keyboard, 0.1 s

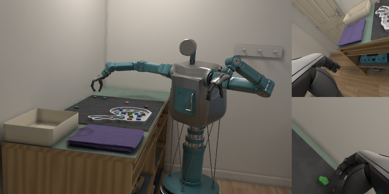R -374 479 2437, 0 100 0, -99 0 15, 26, tips 15 27 124, 24 67 125, 6 67 125. L 401 326 1637, 0 100 0, 79 0 62, 96, tips 15 12 123, 21 -106 124, 4 -106 125. Base. Camera 1406, 1 21 98, 100 -5 0

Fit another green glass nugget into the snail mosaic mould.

R> a4 f10 s5 e1
